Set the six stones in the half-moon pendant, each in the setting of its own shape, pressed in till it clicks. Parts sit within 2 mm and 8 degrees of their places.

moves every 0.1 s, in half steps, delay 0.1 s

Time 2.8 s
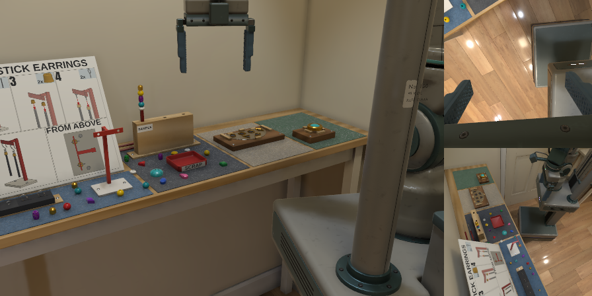C522 R498543452501600500599499516110e575464417

hold
R500504510500498500500
R502512524500494500500
R505522544500492500500
R507530560500488500500
R507536577500484500500
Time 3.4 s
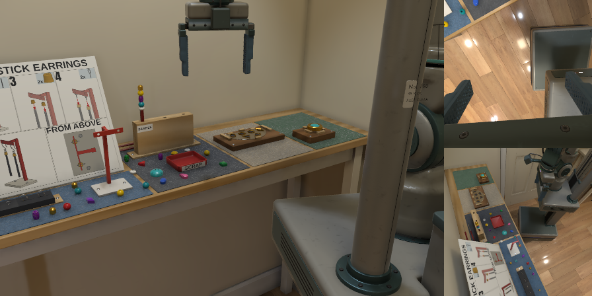C522 R498546459501600500598499521110e574464420

R507540587500482500500
R509542593500482500500
R509542593502480501500
R509542593502480501500
R510542590500482500500
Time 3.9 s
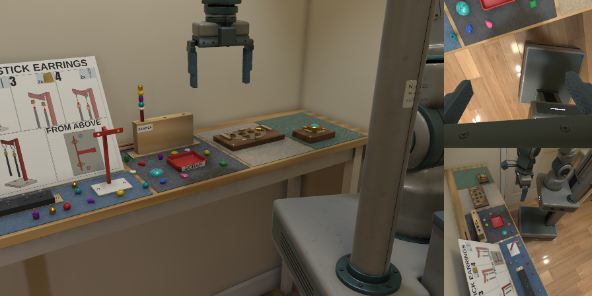C522 R500557482501600500593500537110e569467435

R509542593500482500500
R509542593502480501500
R509542593502480501500
R510542590500482500500
R508546591500482500500
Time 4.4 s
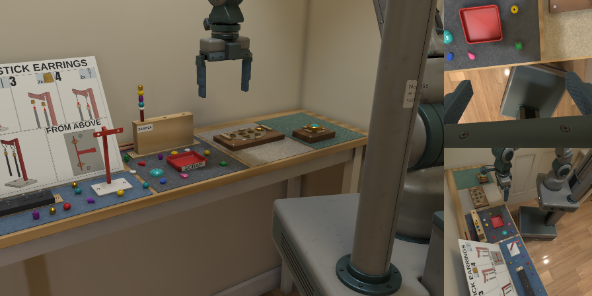C522 R503568506500600500585500553110e565474453

R508546591502480500500
R509546584502482500500
R508546574502484501500
R506542556500486502500
R503536536500490502500
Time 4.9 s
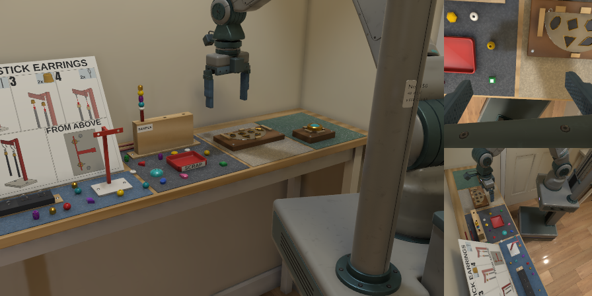C522 R505581528500600500575500566110e563485471

R501524520502494500500
R500510508502498500500
R500500500
hold
hold
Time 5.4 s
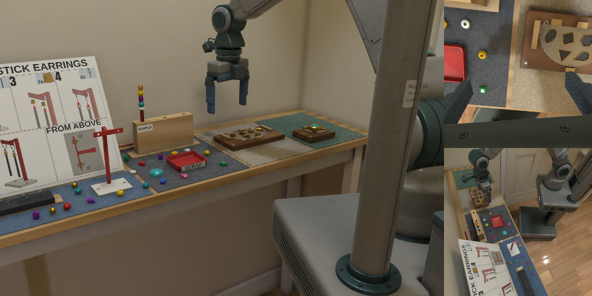C522 R506585532500600500572500569110e562489476

hold
R499510486500502500460
R499522469500506500460
R496532450500508500460e499490488
R495540437500510500460
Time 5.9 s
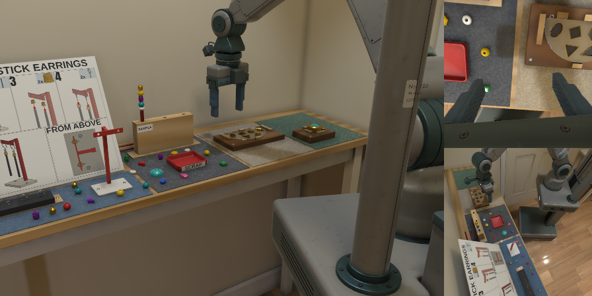C522 R505588528500600500574500567070e562488474

R494546427500512500460
R493548421500514500475
R494550427498514500500
R496548441498512500500
R497544462500510500500
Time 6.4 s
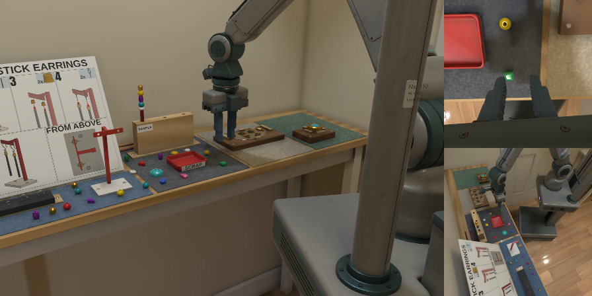C522 R504600509500600500581500558027e558485469

R499536478500506500500
R500520490
hold
hold
R498516500500496500500
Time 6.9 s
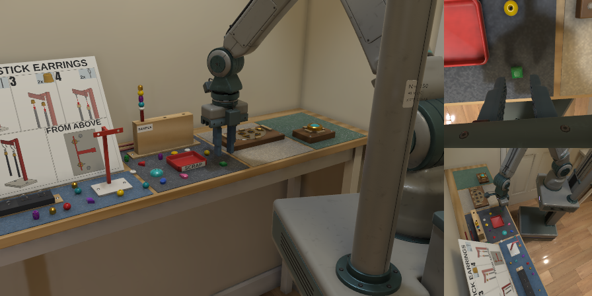C522 R503606505500600500584500555027e555486470

R498530500500494500500
R498534500500494500500
R500526500
R502516500
R500506502
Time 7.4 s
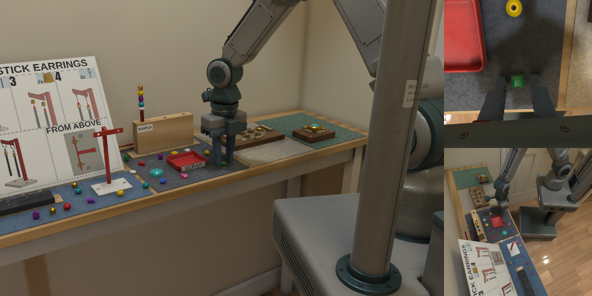C522 R503613505500600500582500558027e553489472

hold
R500500500
R500500500500500500473
hold
hold
hold
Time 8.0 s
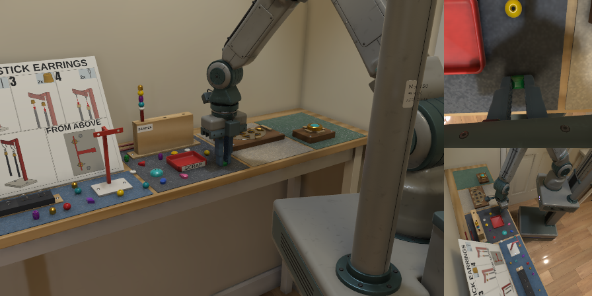C522 R503614505500600500582500558014e553490473

R500498500
R500486500
R500472502
R506454515500496500500
R512446532500490500500
R519448561500486500500
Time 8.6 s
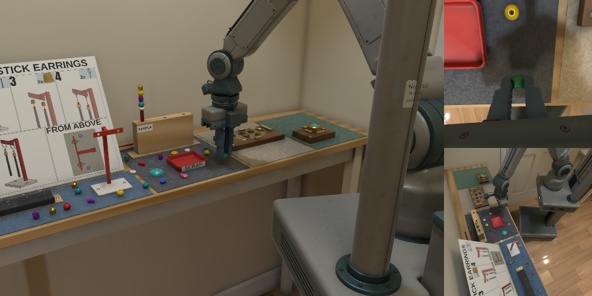C522 R503608506500600500581500559014e555487471

R525458584500484500500
R531472597500484500500
R532482601500484500500
R530492604500484500500
R530498604502484500500e521546552
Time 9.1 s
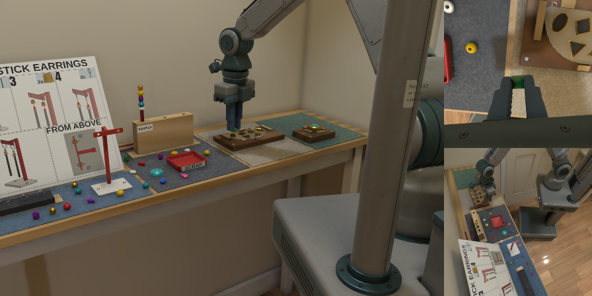C522 R511598530500600500571501571014e563490477

R530506596502484500500
R527512582502486500500
R519520559500490500500
R512522538500492500500
R505516519
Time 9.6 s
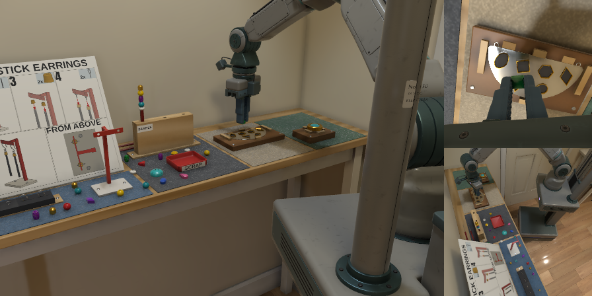C522 R517601551500600499562501579014e567502489

hold
hold
hold
R500516498
R498532499
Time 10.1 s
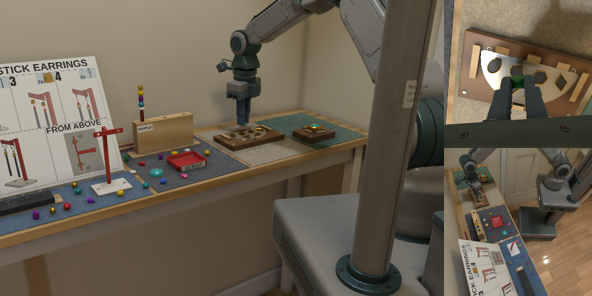C522 R518602553500600500561500580014e567504491

R498534499
R500524500
R500518500
R500518500
R500518500
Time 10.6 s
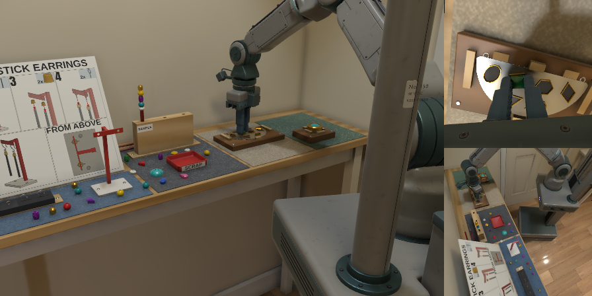C522 R517609552500600500561500580014e566507493

R500520500
R500520500
R502516500
R502504500
R502492500
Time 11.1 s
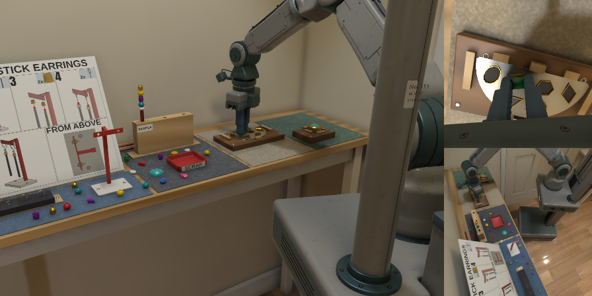C522 R517609552500600500561500579014e565508493

R502490500
hold
hold
R500498500
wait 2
R500502498
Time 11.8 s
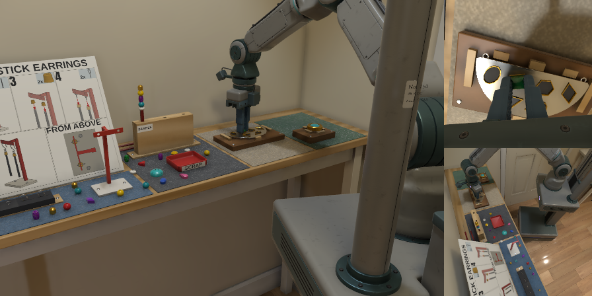C522 R517608552500600500561500580014e566507493

R500504498500502500500
R500506498
R500508500500500500510
R500506500500500500505
hold
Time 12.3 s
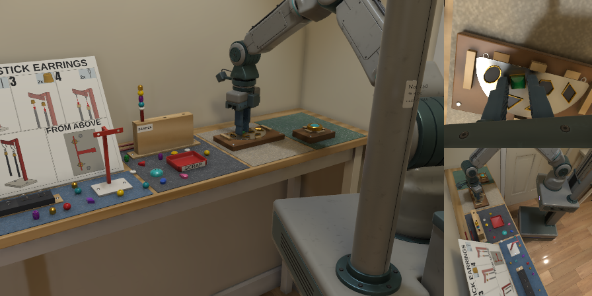C522 R517610552500600500561500579024e565507493

hold
R500498500
R502486500
R500472498500500500511
R484462485502498500500
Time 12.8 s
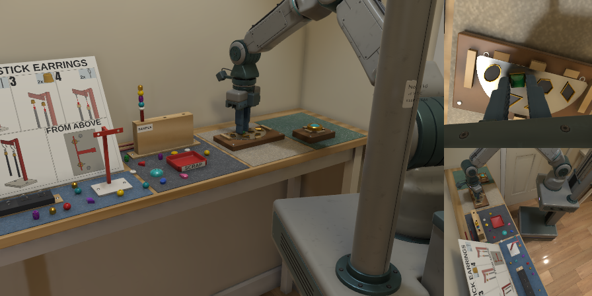C522 R517608552500600500561500579021e566507493

R464460472502494500500
R442466457502490501500
R429476446502490501500
R421482441502490500500
R420488438502490500500
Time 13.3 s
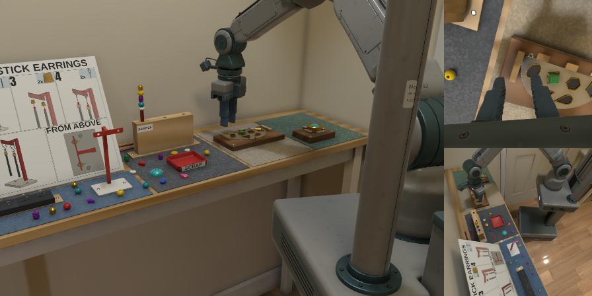C522 R506600544499600502557499582030e561501487

R421492439502490501500
R420496438502490501500
R420500438500490500500
R420502438502490500500e459506486
R421504439502490501500e457510486
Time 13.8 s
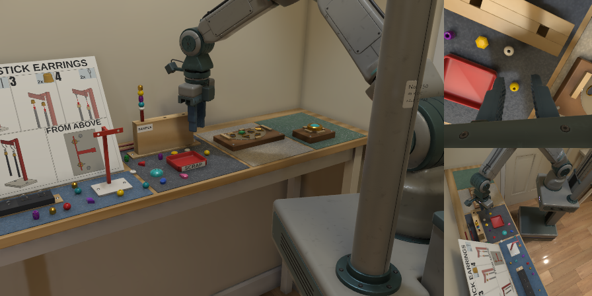C522 R483598526499600504548497588030e550499481

R421506439502490501500
R421510439502490501500
R423514441502490501500
R431520445502492500500
R439524454502492500500
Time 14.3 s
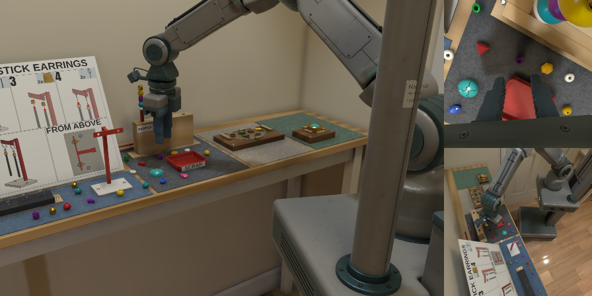C522 R464600512498600506540496591030e537502476

R456528466502494501500
R474526480500496502500
R490518492500498500500
hold
hold
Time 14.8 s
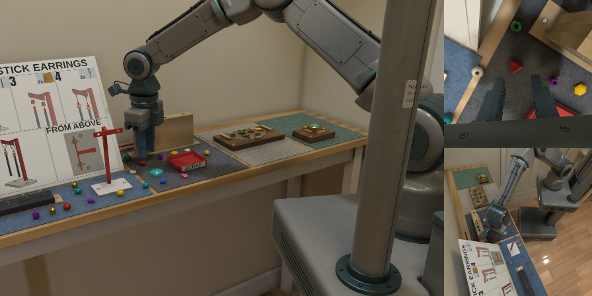C522 R454607504498600507536494593030e528508474

hold
hold
R497514503501504504500
R493528506500506506500
R495534503499506504500
R499528502
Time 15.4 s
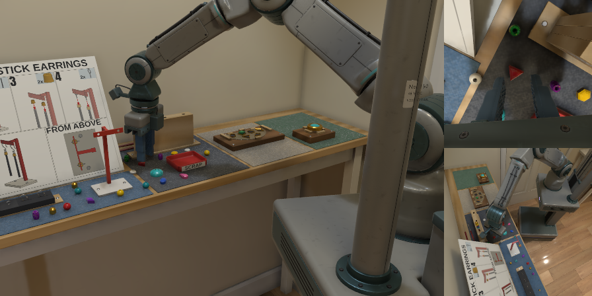C522 R453611505496600507539495592030e528509474

R500516498
R500506500
hold
R500500500500500500470
hold
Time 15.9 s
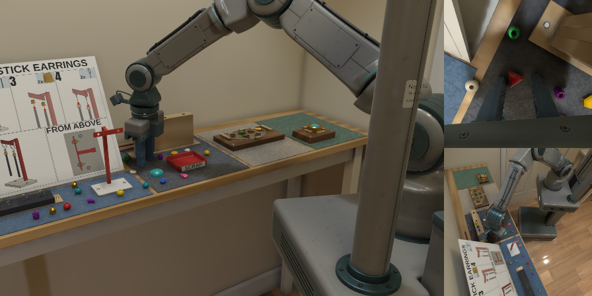C522 R453614505495600507540495592030e527511475

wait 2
R502496500
R502486500
R502472501
R515458511
R534452520500502500500
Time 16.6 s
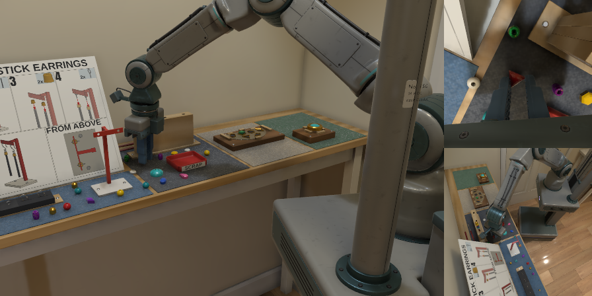C522 R453612505495600507540495592017e528509474

R558456533498504499500
R575464545498506499500
R585474551498506499500
R587478552498504500500e565474521
R587484552498504500500
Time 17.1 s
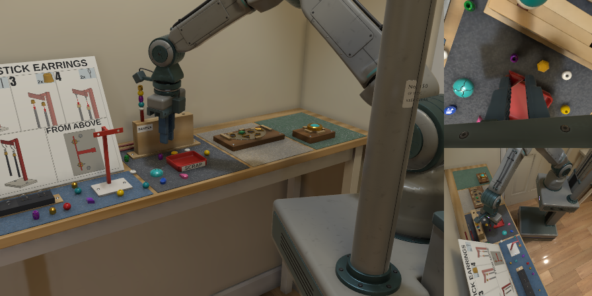C522 R466601513496600506543496590017e540500476

R588490554498506499500
R587494552498506499500
R587496552498504499500
R590496554498504499500
R590500554498506499500
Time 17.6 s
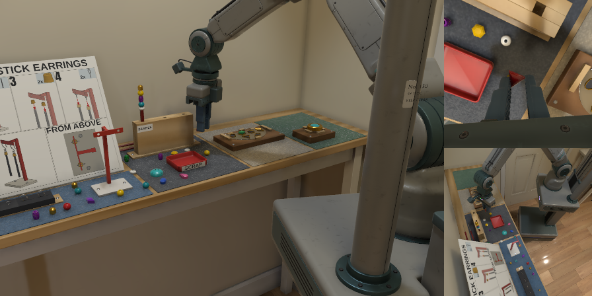C522 R491598528496600504547498588017e556496481

R587502552498506499500
R587506552498506500500
R580510548
R570514542500504500500
R551516532500504498500
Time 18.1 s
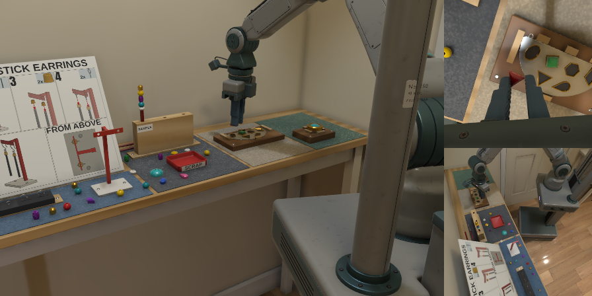C522 R514599541496600502551500586017e568496485

R534518520
R517514510
hold
hold
hold
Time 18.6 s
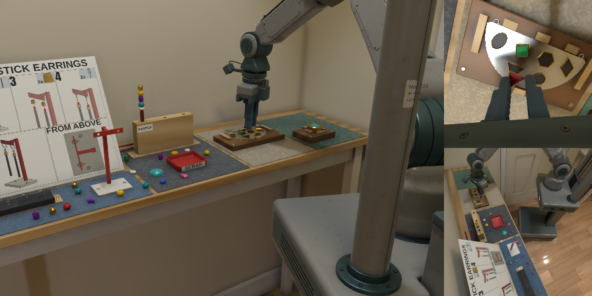C522 R523602546497600502552500585017e572498487

R500516500500502500500
R500532498500504500500e501516514
R498534499e501516514
R500524500e498512509
R500518500
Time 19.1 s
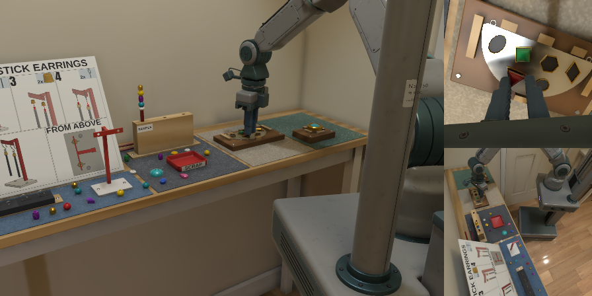C522 R522608546497600502554500584017e572500489

R500518498
R500518500
R500522500
R500522500
R500520500
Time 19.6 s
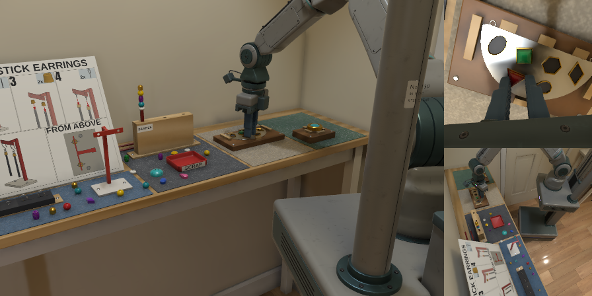C522 R522609546497600503554499584017e571501490

R500508500
R500498500
R500494500
hold
hold
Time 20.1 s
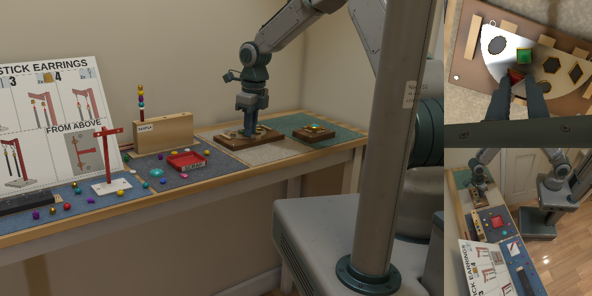C522 R522609546497600502554500584017e571501489

hold
R500498500
R500496500
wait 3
R500502500
R500504500
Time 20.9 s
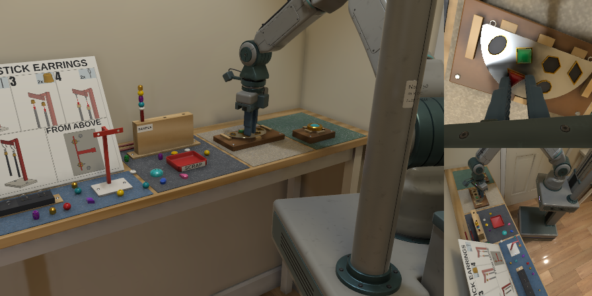C522 R522608546497600502554500584017e571501489

R500508500
R500508500498500500510
R500506500498500500505
R500504500
hold
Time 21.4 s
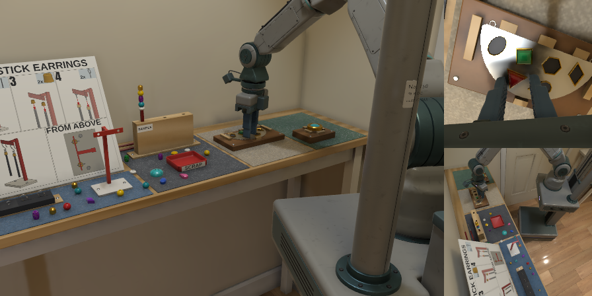C522 R522609546497600502554500584027e571501490

R500498498
R500488500
R499474496500500500505
R487462481
R474458461
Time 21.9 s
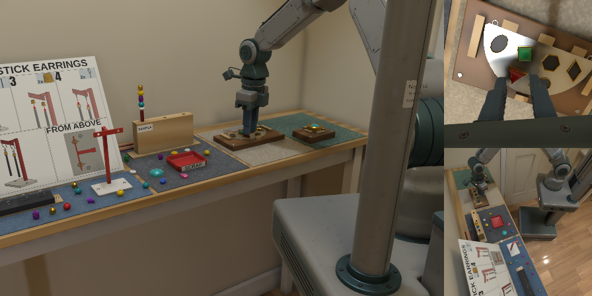C522 R522606546497600502554500584027e571500489

R455464437500498500500
R445474421
R439484414498498499500
R439490412
R439494412
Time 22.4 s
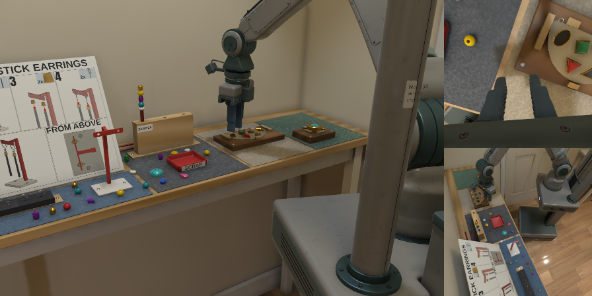C522 R509599527498600501553500585027e566491480

R440496410500498498500
R439500412
R439506412
R439510412498498500500
R441514414498498499500
